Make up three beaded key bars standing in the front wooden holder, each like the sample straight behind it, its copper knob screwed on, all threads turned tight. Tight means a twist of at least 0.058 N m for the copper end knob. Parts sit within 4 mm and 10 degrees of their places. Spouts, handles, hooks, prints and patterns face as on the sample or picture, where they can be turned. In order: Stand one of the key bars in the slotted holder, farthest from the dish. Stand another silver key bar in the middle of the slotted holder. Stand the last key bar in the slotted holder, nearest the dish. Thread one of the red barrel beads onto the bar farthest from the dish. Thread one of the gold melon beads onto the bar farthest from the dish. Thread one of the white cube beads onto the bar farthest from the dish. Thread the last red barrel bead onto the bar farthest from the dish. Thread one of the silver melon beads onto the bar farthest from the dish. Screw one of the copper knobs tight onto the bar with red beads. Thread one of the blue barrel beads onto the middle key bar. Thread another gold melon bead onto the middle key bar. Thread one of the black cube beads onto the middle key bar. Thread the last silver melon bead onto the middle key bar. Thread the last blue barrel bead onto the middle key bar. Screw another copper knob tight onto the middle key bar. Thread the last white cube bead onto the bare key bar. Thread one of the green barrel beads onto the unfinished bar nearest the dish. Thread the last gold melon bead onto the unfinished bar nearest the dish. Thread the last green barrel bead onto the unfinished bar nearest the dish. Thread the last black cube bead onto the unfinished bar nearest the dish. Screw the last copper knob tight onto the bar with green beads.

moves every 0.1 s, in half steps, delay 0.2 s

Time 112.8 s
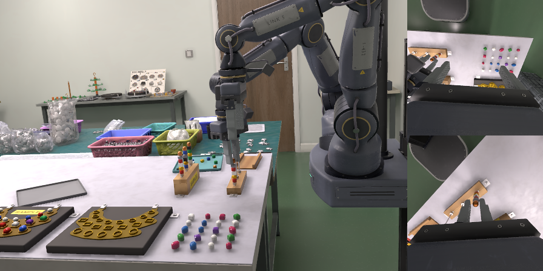C512 R516586560503600501435503424019e577494589 L517556518500600500479500402110e592474507

R499498502498384503500
R500498500499386502500
R502498501500388500500
R502498501500388500500
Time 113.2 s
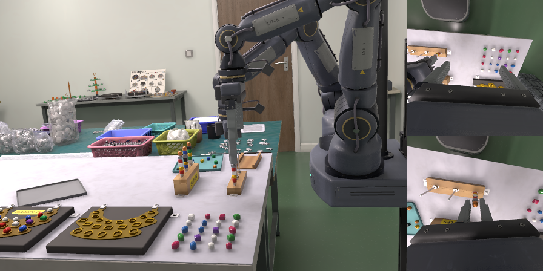C512 R515586560500600500516500401019e575491596 L517556518500600500481500402110e591474507

R500498503500386500500
R503498502500386500500e480502528
R503498502500388500500
R502498501500390500500
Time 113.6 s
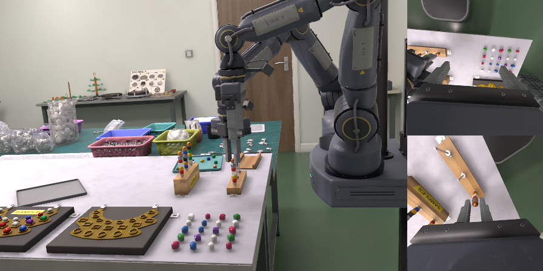C512 R515586560500600500584500446019e570491603 L517556518500600500481500402110e591474507

R502498501498390499500
R502498501498388499500
R502498501500386500500
R503500502500386500500
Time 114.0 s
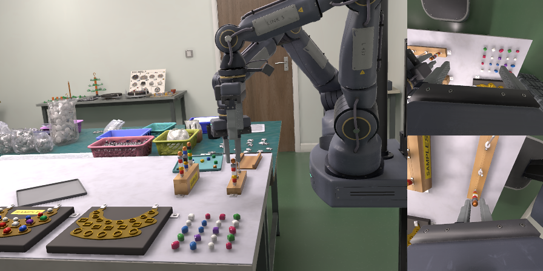C512 R515586560501600500597499525019e565492610 L517556518500600500481500402110e591474507

R503500502500386500500e481510523
R502498501499388502500
R503498500499386502500
R503498502500386500500
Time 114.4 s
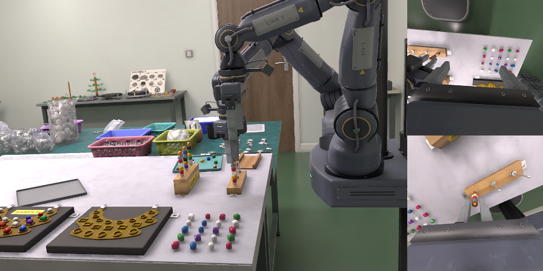C512 R515586560500600500547500589019e560494615 L517556518500600500481500402110e591474507

R503498502500390500500
R502498501500392500500
R502498501500410500500
R502498501498432499500
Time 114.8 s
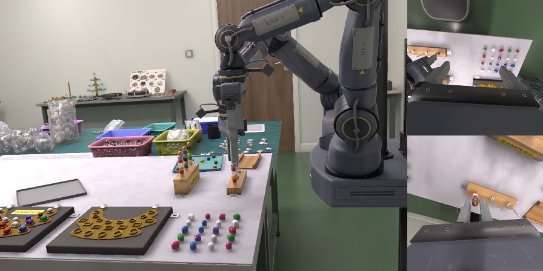C512 R515585560500600500465500594019e556497621 L517556518500600500481500402110e591474507

R502498501498442499500
R503500502500448500500e479524519
R503500502500466500500e478526521
hold
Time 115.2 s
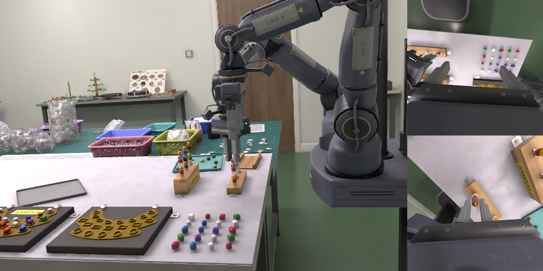C512 R515585560500600500424500565019e552500624 L517556518500600500481500402110e591474507

hold
R503498500
hold
R502498501
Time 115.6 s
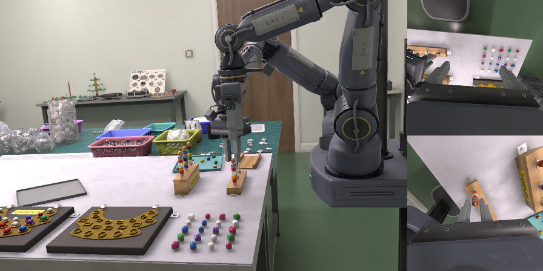C512 R515586560500600500417500556019e550503627 L517556518500600500481500402110e591474507

R502498501500500500489
hold
hold
hold
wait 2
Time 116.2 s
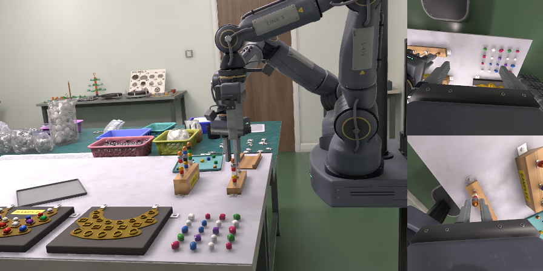C512 R515586560501600500418500557017e550503626 L517556518500600500481500402110e591474507

hold
R503498502500500500495
R503498502500526500504
R503498502500570500500
R502498501500602500500
R502500501502610501500
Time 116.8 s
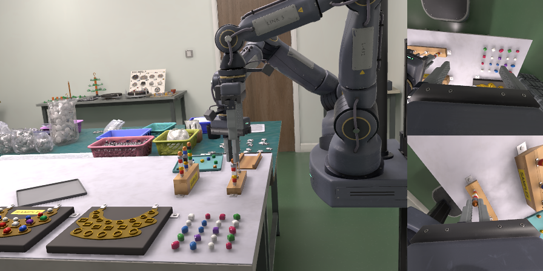C512 R515586560501600500422500562013e550503626 L517556518500600500481500402110e591474507

R502500501502612501500
R503500502500614500500
R503500502500612500500
R503500502500612500500
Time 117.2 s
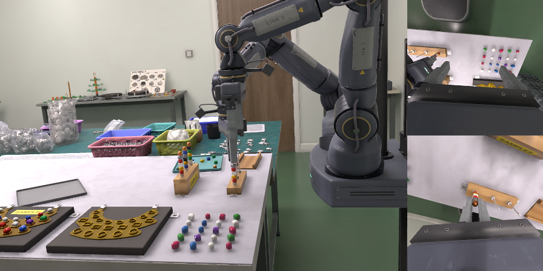C512 R515586560500600500489500599013e554499622 L517556518500600500481500402110e591474507

R502500501502614501500
R502500501502614501500
R502500501500614500500
R503500502500612500500
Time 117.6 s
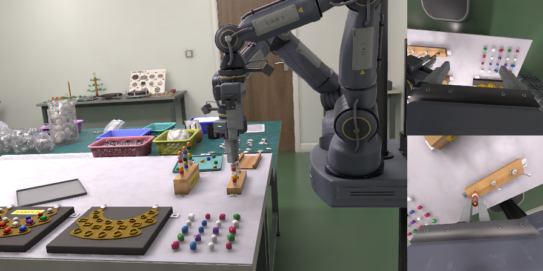C512 R515586560500600500565500576013e558495618 L517556518500600500481500402110e591474507

R503500502500610500500
R503500502500612500500
R502500501500610500500
R502500501500614500500
